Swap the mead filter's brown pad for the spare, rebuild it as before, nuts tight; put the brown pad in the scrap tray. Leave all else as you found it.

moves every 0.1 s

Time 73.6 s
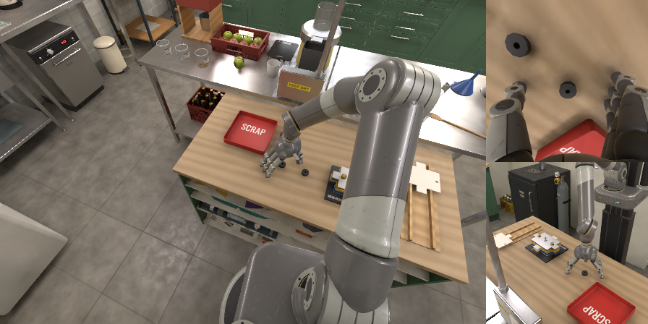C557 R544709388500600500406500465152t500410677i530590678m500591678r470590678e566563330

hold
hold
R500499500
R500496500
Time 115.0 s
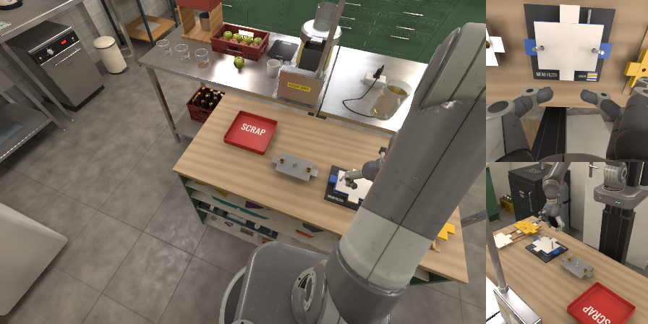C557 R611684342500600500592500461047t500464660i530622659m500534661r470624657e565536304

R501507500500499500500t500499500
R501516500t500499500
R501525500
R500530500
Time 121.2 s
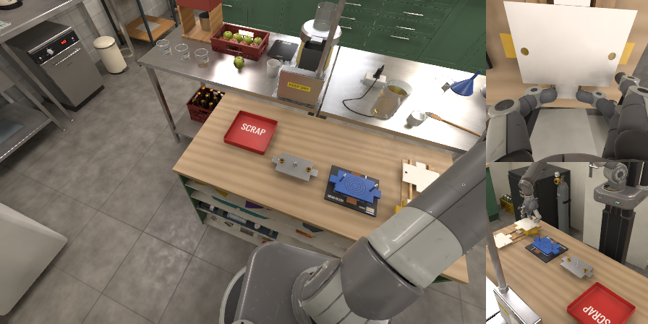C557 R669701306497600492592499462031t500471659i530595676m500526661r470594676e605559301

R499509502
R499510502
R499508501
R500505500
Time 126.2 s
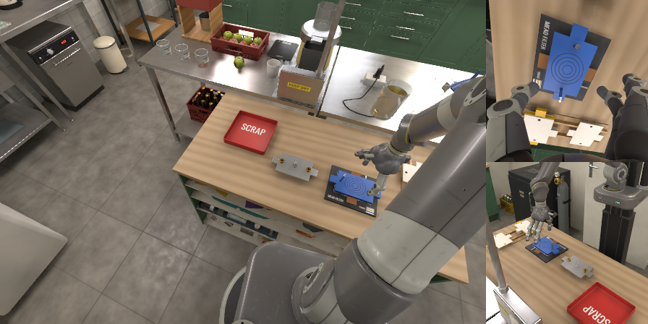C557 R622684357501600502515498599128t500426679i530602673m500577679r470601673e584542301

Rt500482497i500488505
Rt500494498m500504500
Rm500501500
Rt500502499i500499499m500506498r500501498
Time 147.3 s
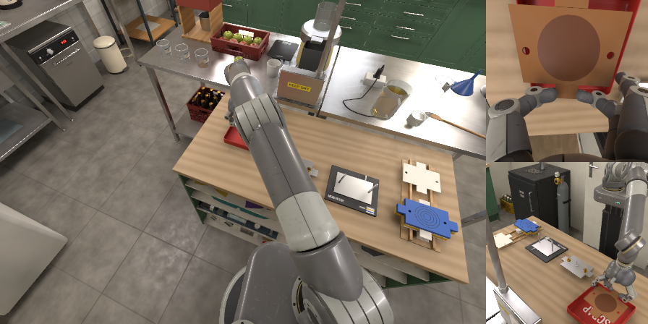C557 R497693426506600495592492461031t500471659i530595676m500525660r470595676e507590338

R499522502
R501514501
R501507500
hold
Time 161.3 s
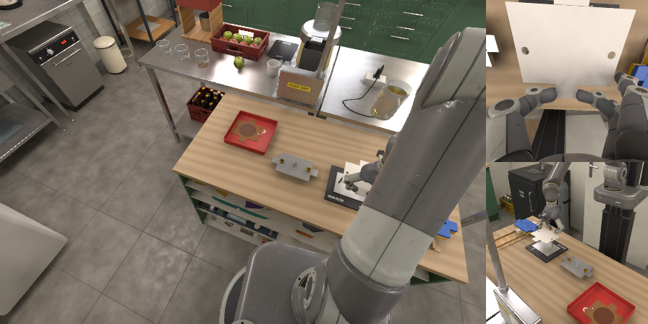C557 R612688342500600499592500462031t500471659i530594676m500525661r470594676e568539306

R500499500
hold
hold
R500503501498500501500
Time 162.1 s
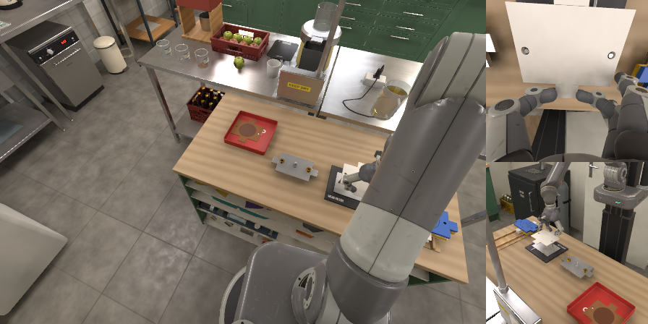C557 R611691342497600495592501462031t500471659i530594676m500525661r470594676e569541310

R500503499
R500502500
hold
hold
R500503500499500500500
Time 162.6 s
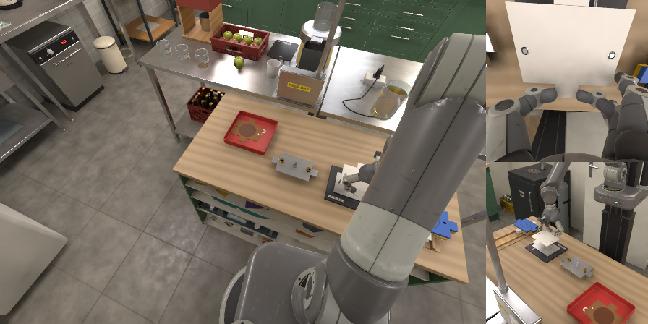C557 R611692342497600495592501462031t500471659i530594676m500525661r470594676e569542310

R500505500
R500506500
R500506500
R500504500
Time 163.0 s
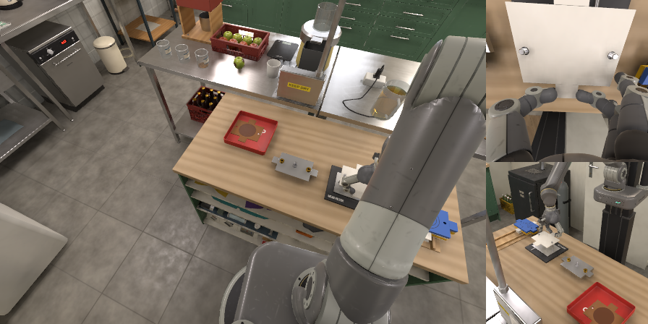C557 R611695342497600494592501462031t500471659i530594676m500525661r470594676e570544312

R500501500500500499500
hold
hold
hold
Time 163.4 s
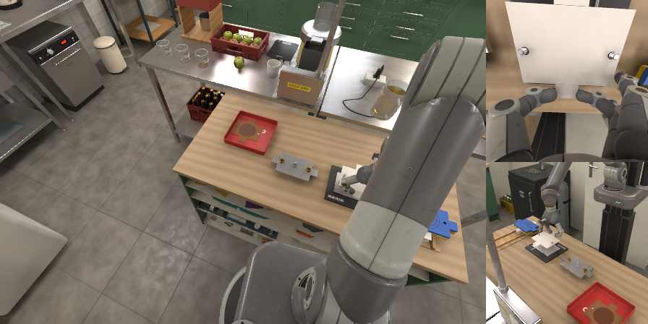C557 R611695342498600494592500462031t500471659i530594676m500525661r470594676e569544312

R501503500
R501507500500500501500m500478489
R500511500
R500515500
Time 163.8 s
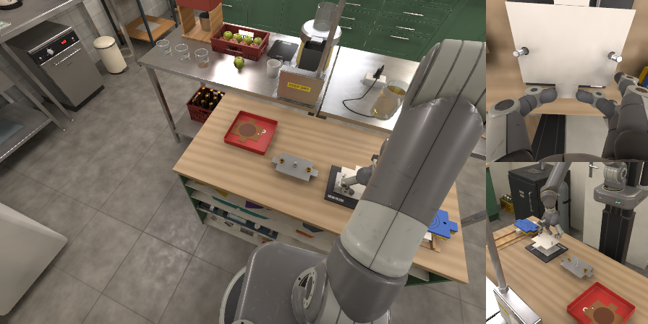C557 R612698342497600494592501462031t500471659i530594676m500526661r470594676e571546314

R500517500501500500500
R500518500
R500516500
R500512500
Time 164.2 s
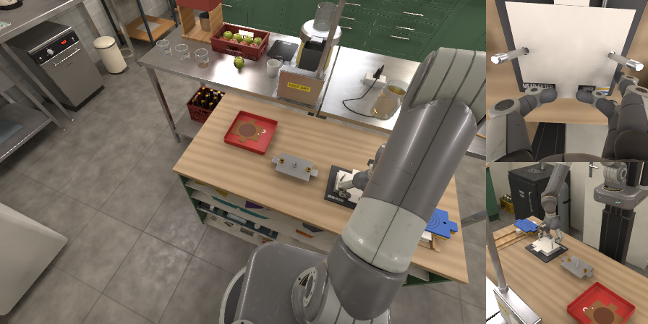C557 R612706342497600495592501462031t500471659i530594676m500526661r470594676e575550317

R500509500
R500506500
hold
hold
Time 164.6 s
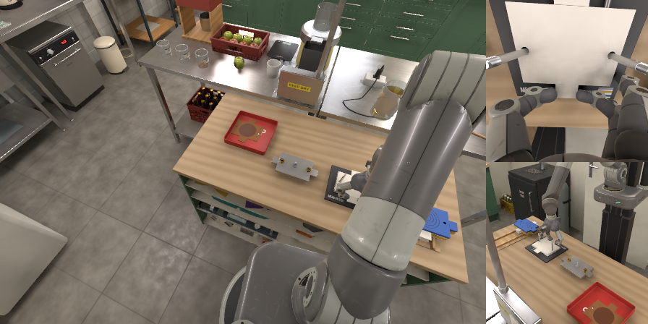C557 R612708343498600495592500462031t500471659i530596676m500526661r470594676e575552319

hold
Rt500511494m500483492
R500502499t500504498i500499500m500494498
Rt500499500i500500501m500501500
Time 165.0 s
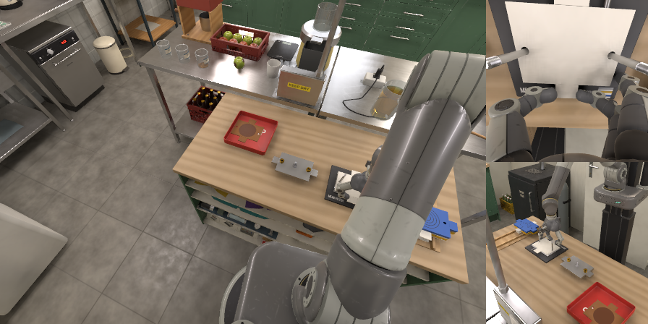C557 R612708342499600495593499462031t500471659i530596676m500526661r470594676e575552319

R500502499t500498500i500500501m500502500
Rt500496500i500499500m500504500
Rt500495500i500501499m500505500
Rt500492500i500511494m500508500r500515492
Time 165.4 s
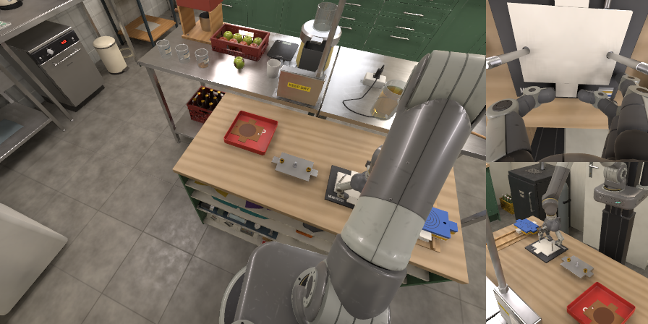C557 R612708342499600495593499462039t500467658i530596675m500530661r470595676e575552319

Rt500494500i500523486r500517491
Ri500520488r500520487
Rt500499500i500519485r500516489
Ri500510492r500513490
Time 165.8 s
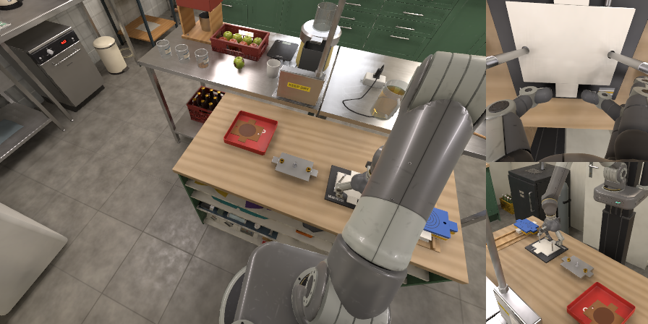C557 R612708342497600495592501462049t500463658i530621660m500535661r470619662e576552318

R500500500r500508493
R500501500i500505496r500503497
Ri500502498r500504496
Rr500503497
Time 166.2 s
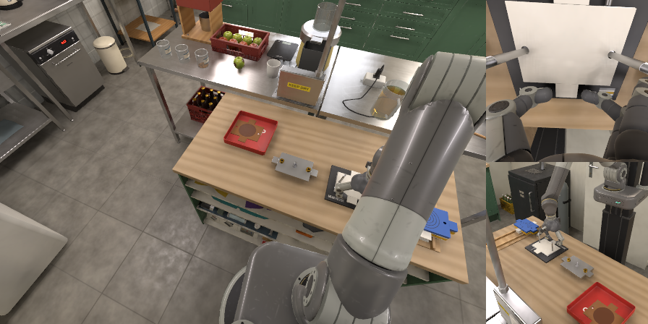C557 R612709342497600495592501462049t500463658i530623658m500535661r470620661e576552318

Rr500503497
R500498500i500503498
R500491500r500503497
R500483500i500502498r500503497
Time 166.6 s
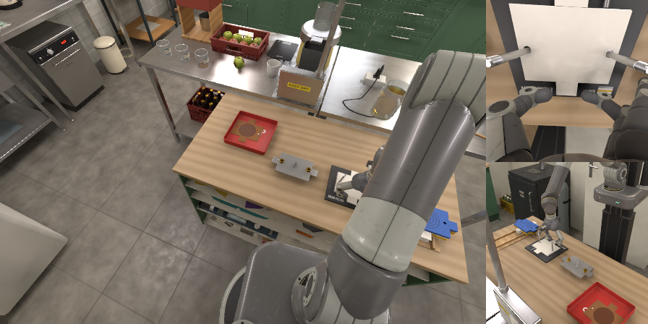C557 R612706342497600495592501462049t500463658i530624657m500535661r470618663e575551317

R500474500r500503497
R500468500r500503497
R500465500
R500466500r500505496
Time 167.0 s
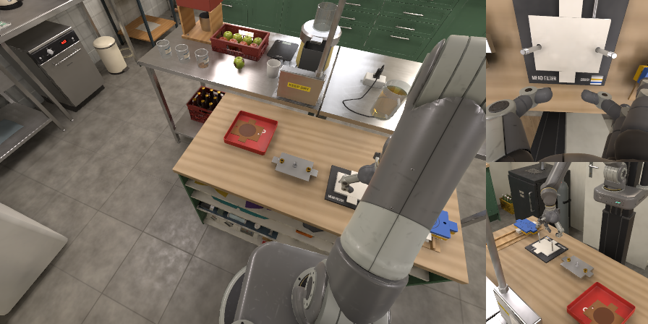C557 R612692342497600496592501462049t500463658i530625656m500535661r470616665e570543311

R502470499499498500500
R505475498499496500500r500505496
R516480496500488500500r500505496
R528484492500478500500r500504496
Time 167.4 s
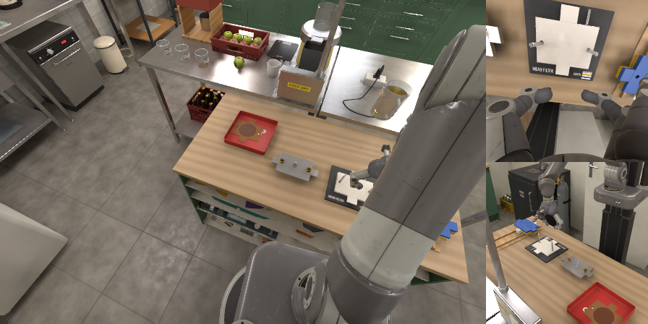C557 R617681341499600495597500475049t500463658i530625656m500535661r470621660e567537304

R542491487500469500500
R551496484501462500500r500504496
R554499483501459500500
R555499483502458500500
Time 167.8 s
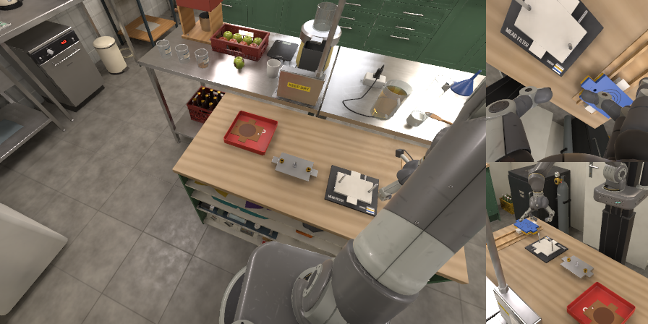C557 R636679335501600496597500526049t500463658i530625656m500535661r470621660e580538299

R554500483502458500500
R553500483502459500500
R552501484502460500500
R553503484501460500500
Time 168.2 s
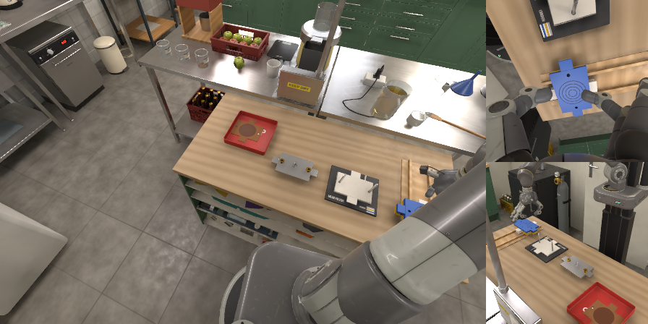C557 R663679327501600500556499583049t500463658i530625656m500535661r470621660e597544290

R548509485501464500500
R538518488501471500500r500505496
R527524492501479500500
R516526496501488500500r500503497
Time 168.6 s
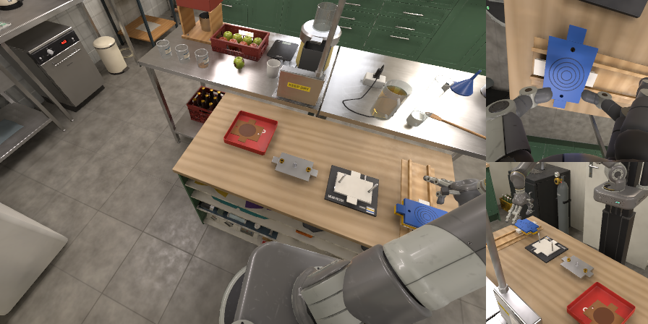C557 R677686322500600501521499598049t500463658i530625656m500535661r470624657e611554285

R507524498501494499500
R502518499500498499500
R500510500
hold
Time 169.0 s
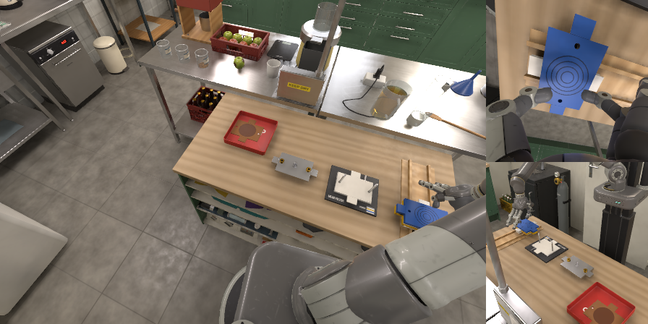C557 R680695322500600501515499599049t500463658i530625657m500535661r470625657e616559285

hold
hold
hold
hold
Rt500495506i500496504m500505505r500496504
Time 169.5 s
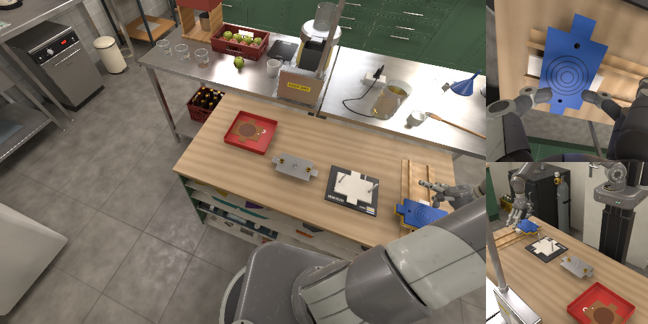C557 R680695322500600501516499599049t500463658i530625657m500535661r470625656e616559285

Rt500481515i500486511m500522515r500486511
Rt500463519i500474518m500541518r500475517
Rt500456513i500472517m500545511r500472517
Rt500463503i500478511m500528503r500478511
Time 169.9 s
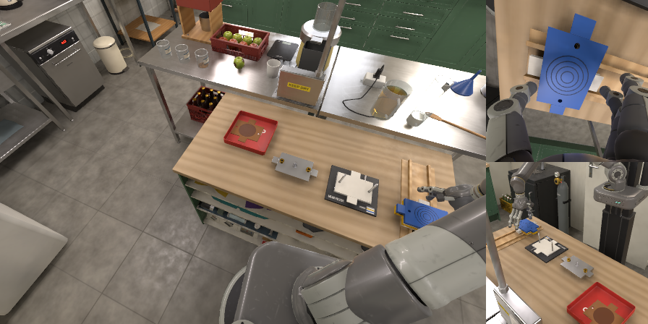C557 R680695322500600501516499599135t500423679i530599675m500581679r470599674e616559285

hold
Rt500490497i500495502m500506499
Rm500505499
Rt500501500i500498499m500507498r500498500
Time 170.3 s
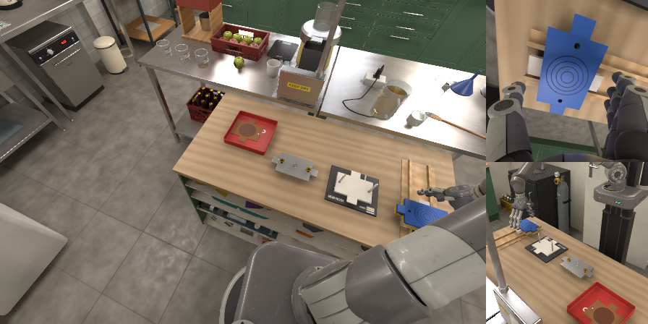C557 R680695322500600501516499599152t500408676i530591678m500590678r470591678e616559285

Rt500499498i500500499m500506498r500494502
Rt500498498i500499499m500505498r500494501
Rt500498498i500496500r500493501
Rt500501499r500494500
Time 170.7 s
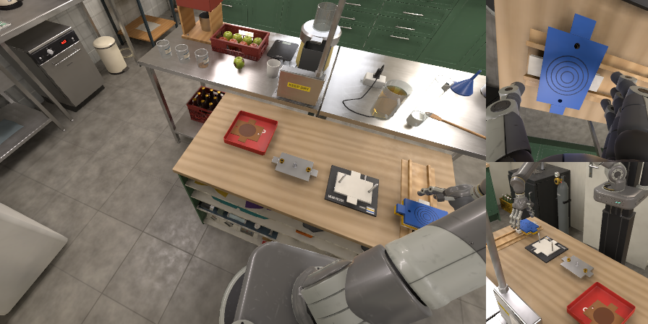C557 R680695322500600501516499599152t500408674i530587677m500595676r470583679e616559285

Rt500502500i500495501r500494501
Rt500503501i500494501r500493501
Rt500504501r500493501
Ri500495500r500494500
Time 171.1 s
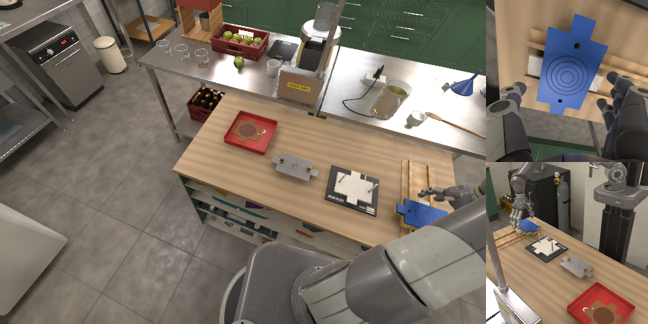C557 R680695322500600501516499599152t500412675i530581678m500596676r470575680e616559285

Rt500504501i500495500r500495500
Rt500504501i500495500r500495500
Rt500504500r500495499
Rt500504500r500495499
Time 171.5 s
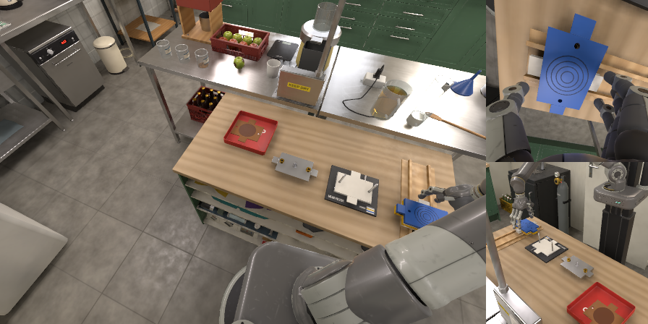C557 R680695322500600501516499599152t500416676i530575678m500596676r470569680e616559285

Rt500504500r500495499
R500502500500499500500t500505500r500494499
R500505500t500506500r500495499
R499508500500499500500t500506500
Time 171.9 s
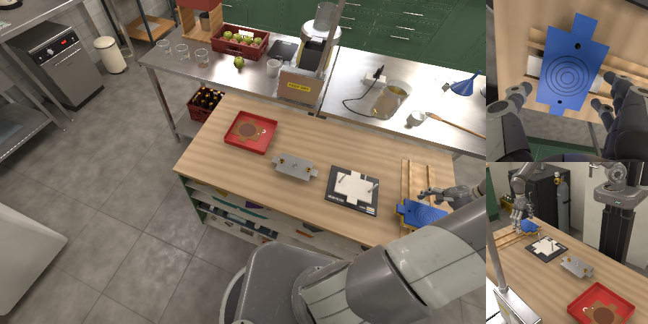C557 R680696322500600501515499599150t500422676i530575678m500596676r470561678e616560285

R499508500
R499507499
R500505500
R500505500
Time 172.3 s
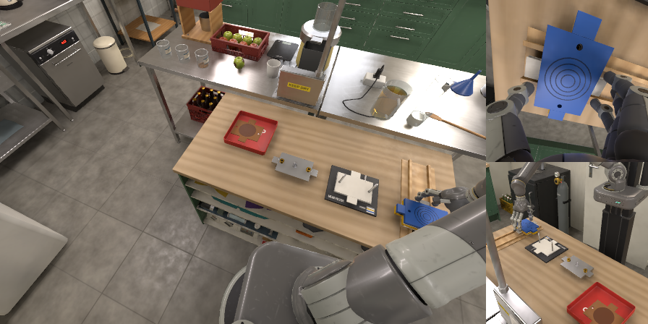C557 R679699322500600501514499599147t500425676i530575678m500596676r470561678e617561286

R500505500
R500504500
R500504500
hold
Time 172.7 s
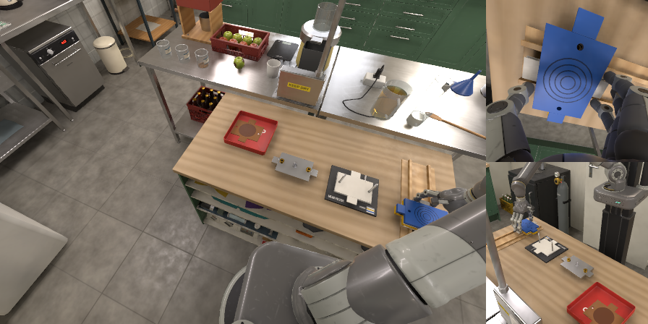C557 R679701322500600501514499599147t500426676i530575678m500596676r470561678e618563286

hold
hold
Rt500506500i500493500r500492500
Rt500522503i500482503r500483500
Rt500527503i500482502r500484500
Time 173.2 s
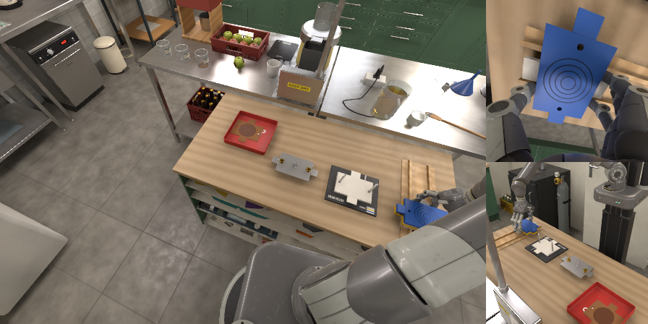C557 R679701322500600501514499599141t500431677i530569679m500596676r470554678e618563286

Rt500527502i500482501r500485500
Rt500527502i500482502r500483499
Rt500528501
hold
Rt500528501i500482501
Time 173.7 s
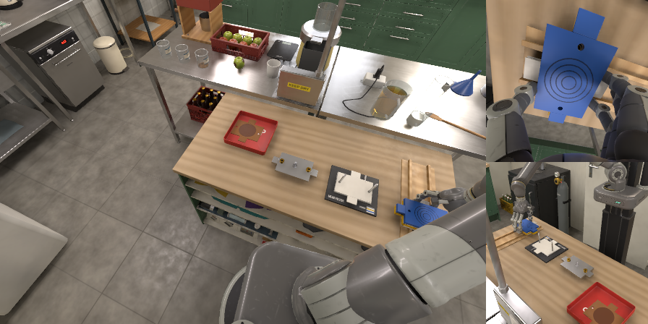C557 R680701322500600501514499599139t500433678i530569679m500596676r470555678e618563287

hold
hold
R500499500
R500496500
R500492500
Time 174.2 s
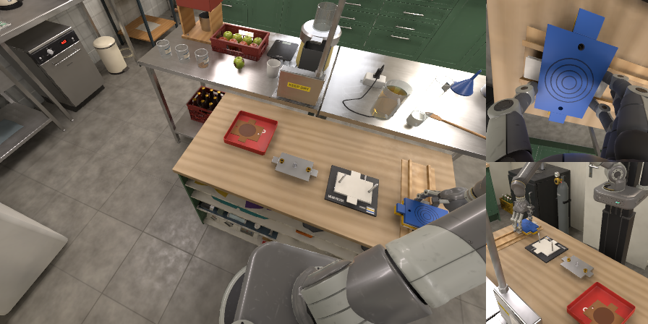C557 R679700322500600501514499599138t500434679i530570679m500596676r470556678e617562286

R500486500501500500500
R500479500
R500473501
R497471502
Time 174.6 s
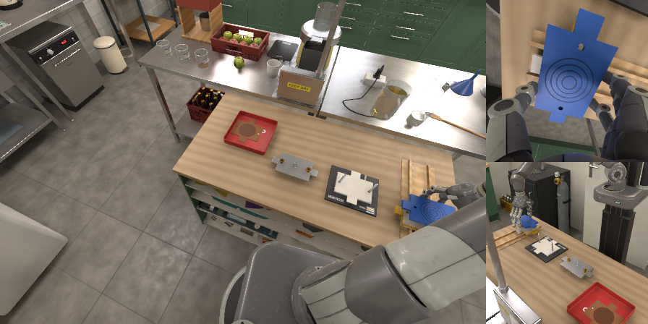C557 R679690322500600502514498599138t500434679i530570679m500596676r470556678e614557284

R493472504
R484477510
R475482516
R466489521
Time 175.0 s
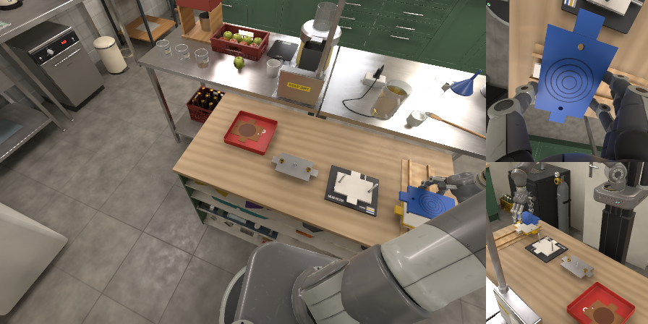C557 R671681327500600502514498599138t500434679i530570679m500596676r470556678e607550284

R459494525
R457497527
R457499527
R457500526
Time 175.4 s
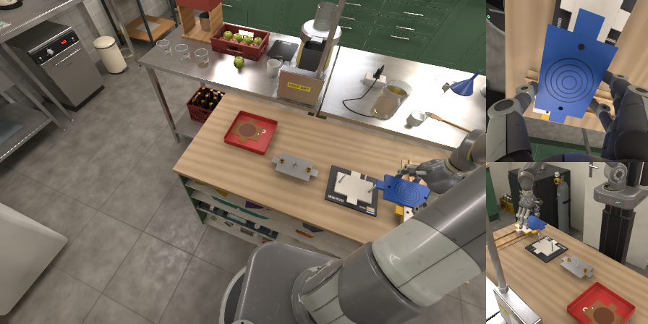C557 R652680339500600502514498599138t500434679i530570679m500596676r470556678e598544290

R457499526
R456499527499500501500
R457500526e483496511
R460502524e485498510
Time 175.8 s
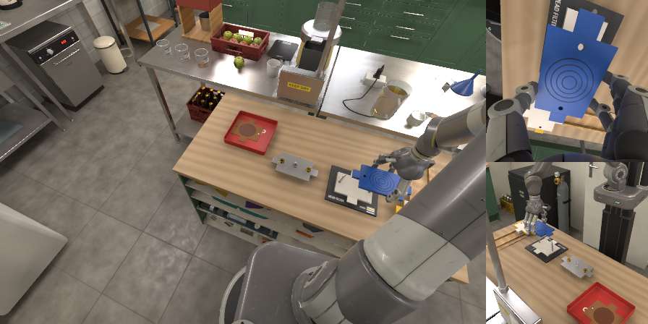C557 R632680350500600500514500599138t500434679i530570679m500596676r470556678e589541295

R465503522e487499511
R473506516e491501510
R482509511e496503508
R492509505e501504506
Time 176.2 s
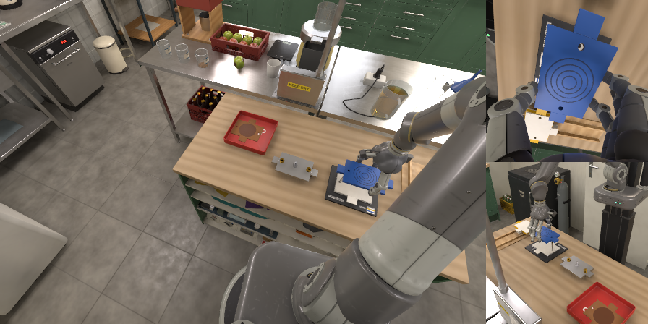C557 R622683357500600500514500599138t500434679i530570679m500596676r470556678e585542300

R498508501e503504504
R500505500e502502502
Re501501500
hold
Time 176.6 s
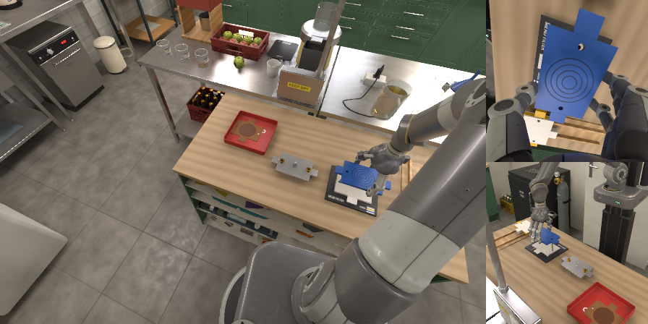C557 R622685357500600500514500599138t500434679i530570679m500596676r470556678e586543301

hold
hold
hold
R500502499
R501504498499501501500
